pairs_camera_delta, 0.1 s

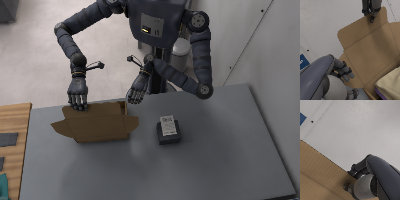R -291 36 961, 6 94 32, 11 31 -94, 0, tips 15 40 124, 23 53 125, 4 52 126, -13 54 122, -26 58 109. L -95 -5 1119, -33 82 48, 19 -44 88, 23, tips 15 -28 125, 21 -66 125, 4 -66 125, -13 -66 121, -27 -68 109. Base. Camera 1196, 3 -49 -87

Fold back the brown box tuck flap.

R: position x=+0 y=+6 z=+9 rotation rx=-2.4 ry=+1.0 rz=-0.1 thumb thumb_x=+6 thumb_y=+31 thumb_z=-16 index index_x=-4 index_y=-17 index_z=-9 middle middle_x=+1 middle_y=-12 middle_z=-6 ring ring_x=+2 ring_y=-7 ring_z=-4 little little_x=+2 little_y=-5 little_z=-1 | L: position x=+0 y=+2 z=+0 rotation rx=+0.1 ry=+0.0 rz=+0.0 thumb thumb_x=+0 thumb_y=+0 thumb_z=+0 index index_x=+0 index_y=+0 index_z=+0 middle middle_x=+0 middle_y=-1 middle_z=+0 ring ring_x=+0 ring_y=+0 ring_z=+0 little little_x=-1 little_y=+0 little_z=+1 | base forward=+0 left=+0 turn_left=+0.0
